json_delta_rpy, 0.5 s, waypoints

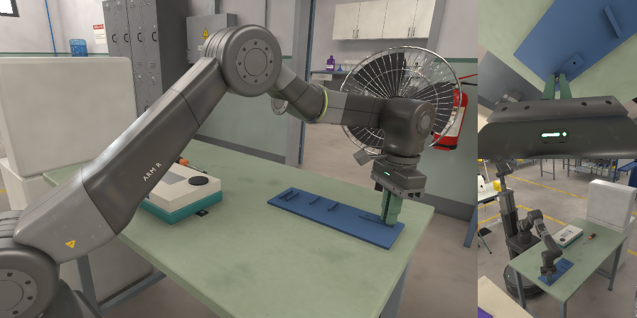R 686 -306 27, 0 0 -100, 61 80 0, 8. Base. Camera 20 -451 371, 70 63 -33, 67 -74 1

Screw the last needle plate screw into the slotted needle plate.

{"arm": {"position": {"x": -2.5, "y": 5.0, "z": 25.8}, "rotation": {"roll": 0.1, "pitch": 0.1, "yaw": 0.5}, "grip": 0.00}, "base": {"forward": 0.1, "left": 0.0, "turn_left": 0.0}}
